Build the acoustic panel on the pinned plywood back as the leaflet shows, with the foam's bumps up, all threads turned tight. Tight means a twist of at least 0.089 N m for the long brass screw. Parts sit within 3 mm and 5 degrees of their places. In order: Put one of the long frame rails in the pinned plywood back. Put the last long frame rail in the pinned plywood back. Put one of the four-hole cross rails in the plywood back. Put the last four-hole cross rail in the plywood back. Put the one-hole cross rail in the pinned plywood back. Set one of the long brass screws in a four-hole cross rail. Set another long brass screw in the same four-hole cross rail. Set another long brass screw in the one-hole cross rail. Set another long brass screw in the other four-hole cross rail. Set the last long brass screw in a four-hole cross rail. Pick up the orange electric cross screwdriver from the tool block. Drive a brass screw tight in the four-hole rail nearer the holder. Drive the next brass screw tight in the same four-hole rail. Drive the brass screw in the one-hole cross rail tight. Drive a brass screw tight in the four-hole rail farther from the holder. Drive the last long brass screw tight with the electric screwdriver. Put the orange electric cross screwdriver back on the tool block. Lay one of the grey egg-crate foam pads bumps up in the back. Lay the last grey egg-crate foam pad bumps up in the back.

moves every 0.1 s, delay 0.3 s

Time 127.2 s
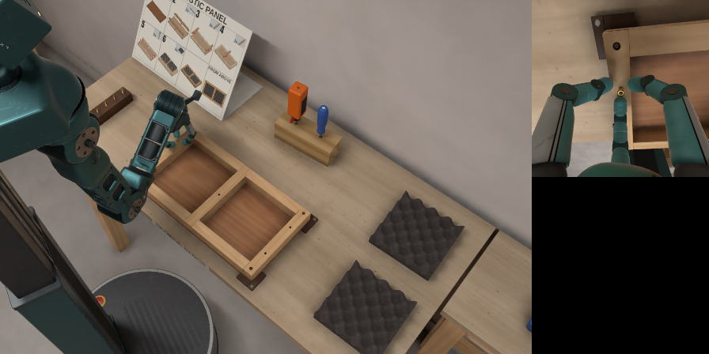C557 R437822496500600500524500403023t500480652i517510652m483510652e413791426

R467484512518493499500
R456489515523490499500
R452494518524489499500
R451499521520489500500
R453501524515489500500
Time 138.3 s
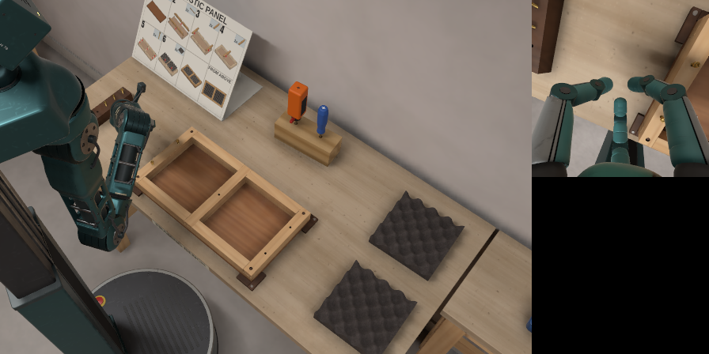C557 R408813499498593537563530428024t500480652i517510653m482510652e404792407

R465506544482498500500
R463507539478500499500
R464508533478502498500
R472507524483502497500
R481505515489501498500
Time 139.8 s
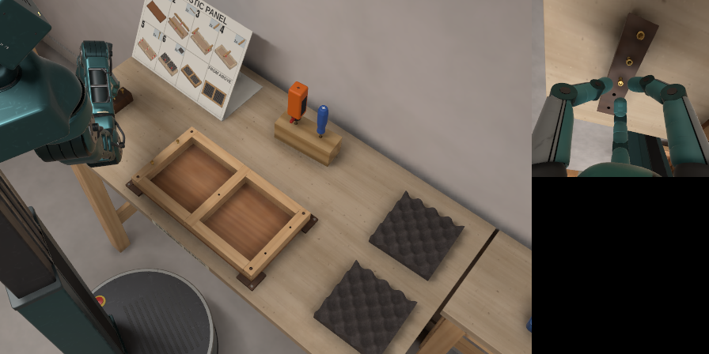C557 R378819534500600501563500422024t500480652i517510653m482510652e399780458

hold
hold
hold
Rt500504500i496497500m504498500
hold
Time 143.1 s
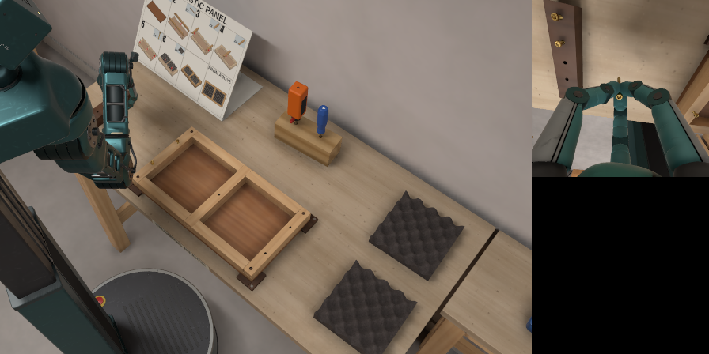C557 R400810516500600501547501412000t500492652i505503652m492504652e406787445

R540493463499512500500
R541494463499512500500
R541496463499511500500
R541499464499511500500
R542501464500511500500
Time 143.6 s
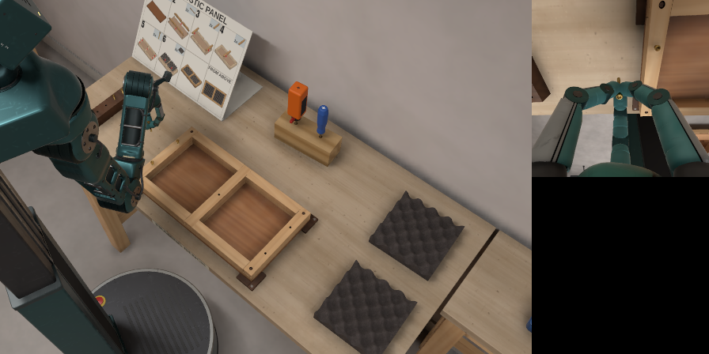C557 R422806496499600501527501404000t500492652i505503652m493504652e411791432

R542503463500511499500
R541504463499511499500
R540505463499511500500
R539507463499512500500
R538510463498512499500
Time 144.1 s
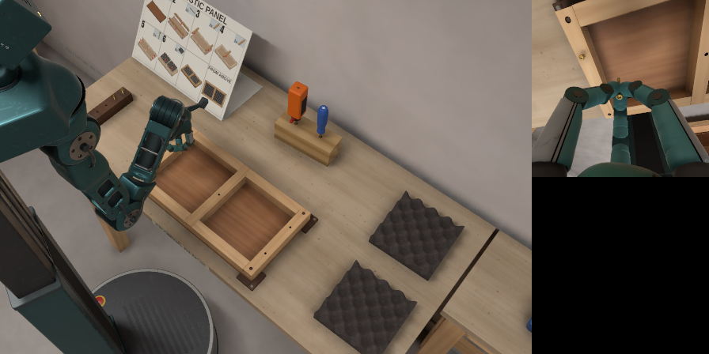C557 R444806476499600502506502400000t500492652i505503652m493504652e412792421

R536513464498510499500
R530513470499508499500
R522510478499507499500
R514507487499504499500
hold
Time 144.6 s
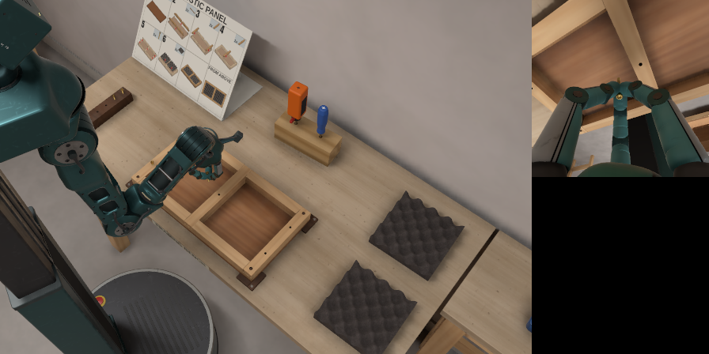C557 R462810458499600501487500401000t500492652i505503652m493504652e413792417

hold
hold
R501503499t500508496m511492493
R502506498m511492493
R501505498m511492493
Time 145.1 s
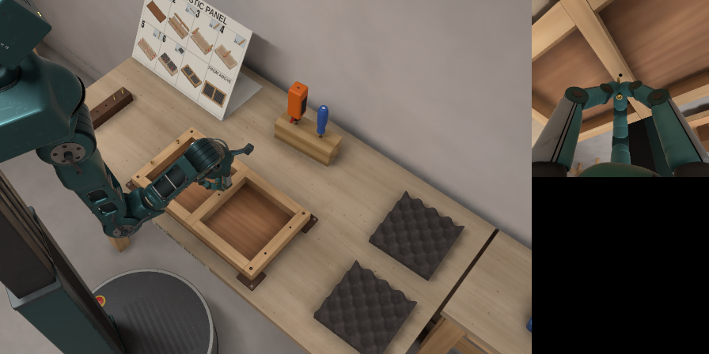C557 R469813452500600500481500402000t500492652i505503652m493504652e414792416

R500503499m511492493
R500503500m511492493
R500503500m511492493
R500503500m511492493
R500503500m511492493
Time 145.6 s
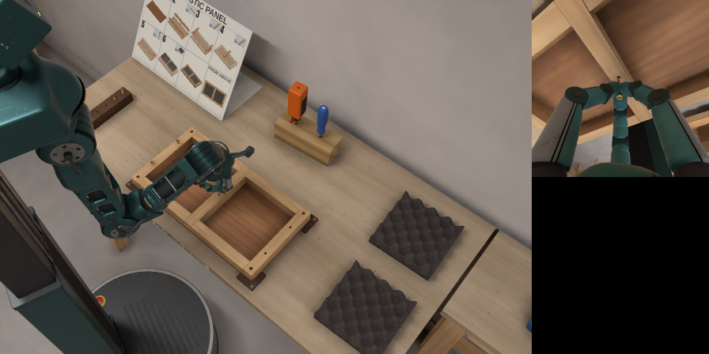C557 R469815451500600500481500402000t500491652i505503652m493504652e413792416

Rm511492493
Rm511492493
Rm511492492
Rm511492492
Rm511492493
R500505500m510492493
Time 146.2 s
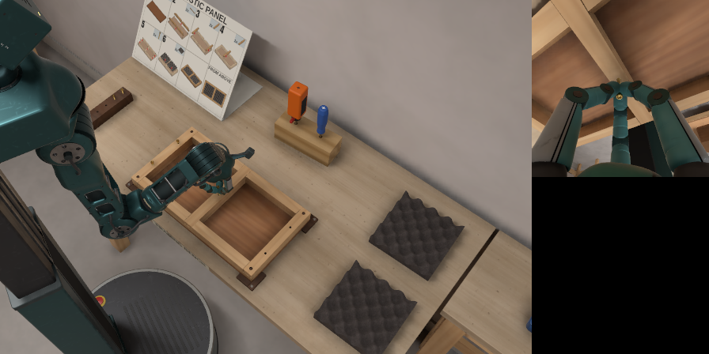C557 R469817451500600500481500402000t500491652i505503652m493504652e412792416

R500510501m510492493
R500513501m510492493
R500512501m510492493
R500507500m510492493
Rm510492493
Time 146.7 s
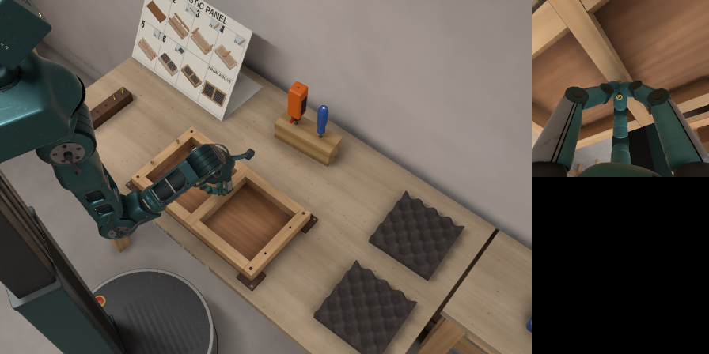C557 R469819451500600500481500402000t500491652i505503652m493504652e411792415

R500500500m510492493
Rm510492493
Rt500506497i493496496m508494495
Rt500502499i497498498m503498498
Rt500499500i501500500m499500500
Rt500499500i501501500m499501500
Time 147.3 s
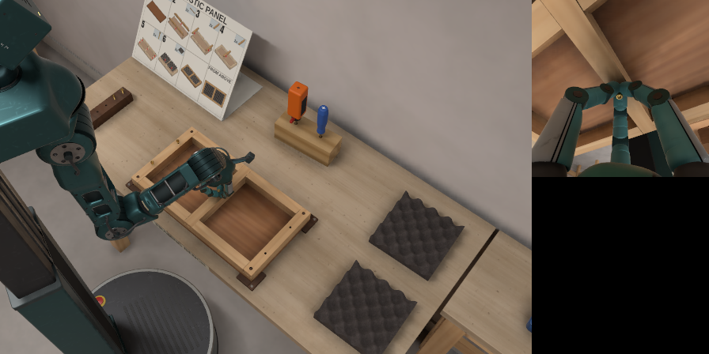C557 R469822451500600500481500402000t500491652i505503652m493504652e409792415

Rt500498500i502501500m499501500
Rt500498500i502501500m498501500
Rt500494500i506504500m495503500
Rt500491500i510506500m492504500
hold
hold
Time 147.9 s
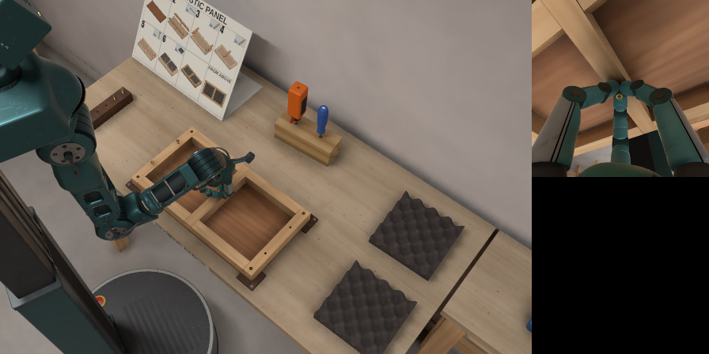C557 R469822451500600500481500402004t500489652i507504653m490506652e409792415

hold
hold
hold
hold
R500491500
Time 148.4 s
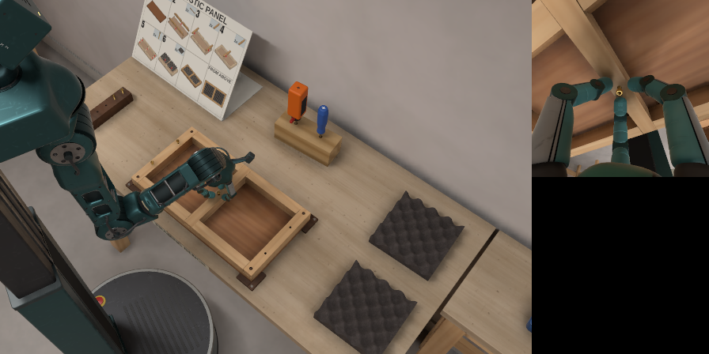C557 R469822451500600500481500402024t500480652i517510653m483510653e409792415

R499483503501499500500
R493481516506495496500
R485484531511489492500
R479489541513486489500
R476492544514485487500
R474494545514485487500
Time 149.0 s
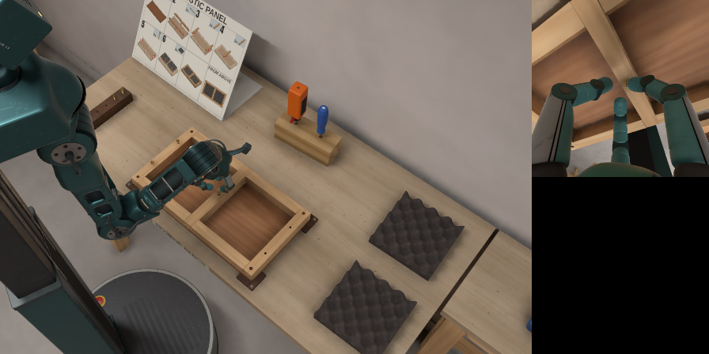C557 R468816456504600506487507401024t500480652i517510653m483510653e410792415

R474496545514486489500
R473497543513488491500
R471497542512489493500
R469497541511490495500
R467497540511491497500
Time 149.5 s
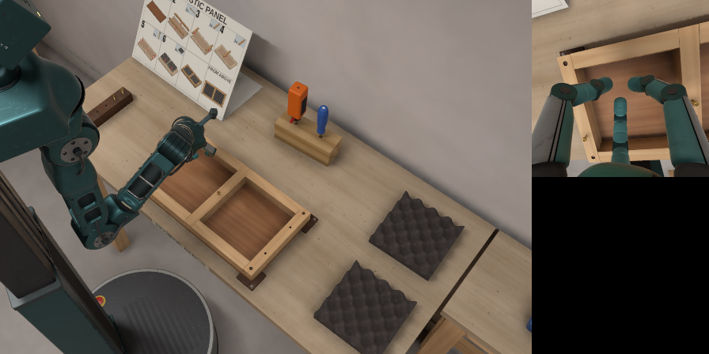C557 R456812479520593530514528405024t500480652i517510653m483510653e400792409

R466497539510492499500
R465498539509492500500
R465500539507490501500
R464501538504488501500
R463503537501485501500
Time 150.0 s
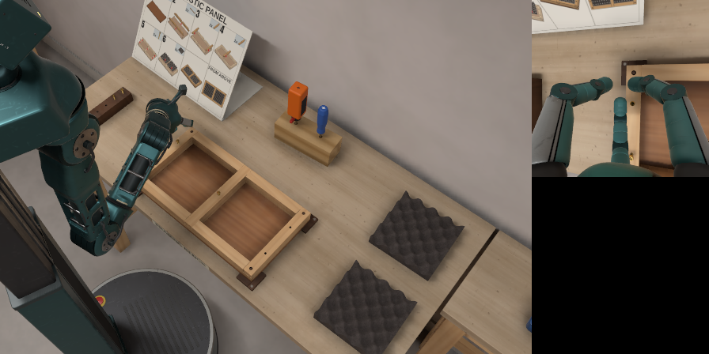C557 R437810504520583553535545417024t500480652i517510653m483510653e401792405

R462506536497483501500
R460507533490484501500
R457506531484486501500
R455505529479491501500
R454504526475495500500
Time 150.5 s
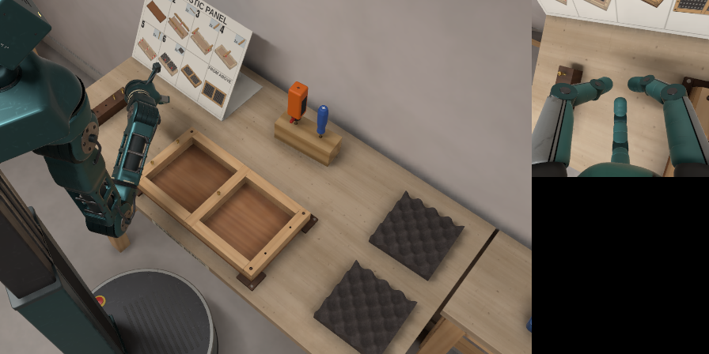C557 R416811524504583556554546429024t500480652i517510653m483510653e407793416

R455506523474498499500
R459508520475499499500
R468508515481500499500
R479506510488500499500
R490503504494500500500
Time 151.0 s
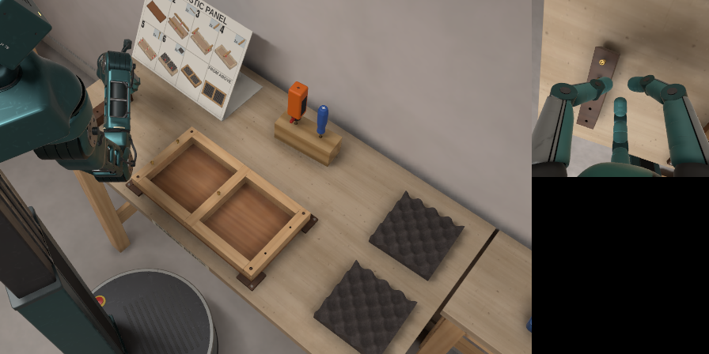C557 R392816537499599516562513423024t500480652i517510653m483510653e406785449

hold
hold
R501500500
R500501501
R500507500
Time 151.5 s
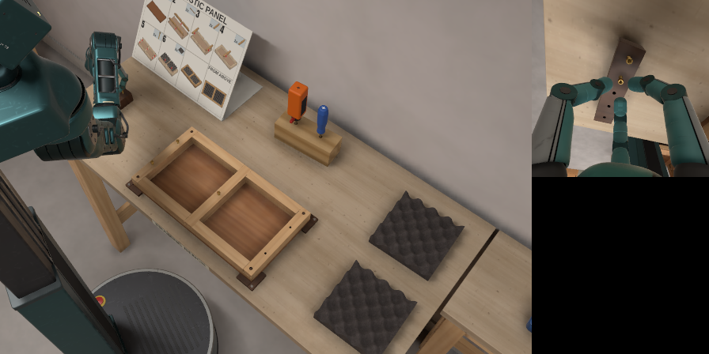C557 R384818540500600500562499422024t500480652i517510653m483510653e401776463

R501513500
R501516499
R500515499
R500509499
R500503500
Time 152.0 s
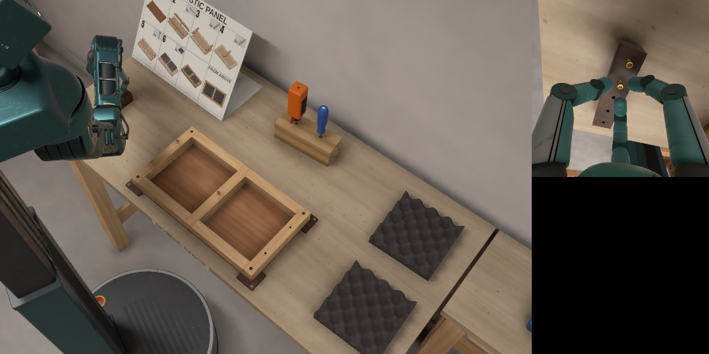C557 R384822541500600500562500422024t500480652i517510653m483510653e401777463

hold
hold
Rt500502500i497498500m503499500
Rt500505500i495497500m504497500
hold
Rt500505500i495497500m505497500
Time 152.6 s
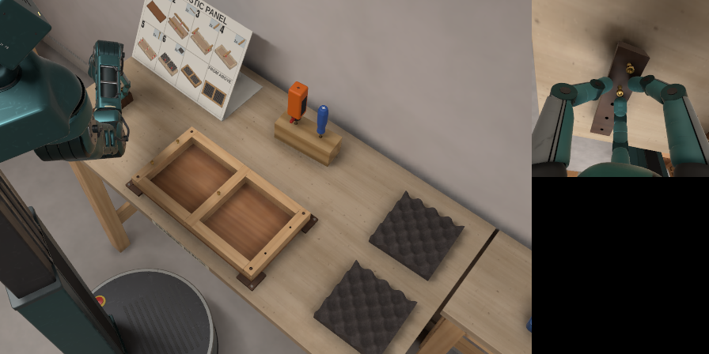C557 R384825540500600500562500422024t500480652i517510653m483510653e401778462

Rt500505500i495497500m505497500
Rt500505500i495497500m505497500
Rt500505500i495497500m505497500
Rt500503500m503498499
Rt500503498i495497497m505497497
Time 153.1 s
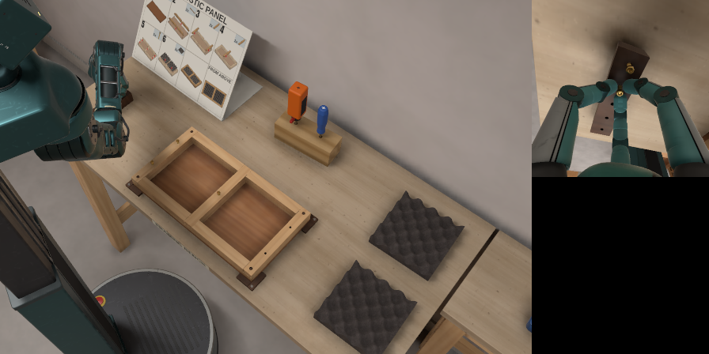C557 R384825540500600500562500422008t500487652i510506653m489506653e401778462

Rt500507496i490494494m510494494
Rt500509495i488493492m512493493
hold
Ri490494494m510494494
hold
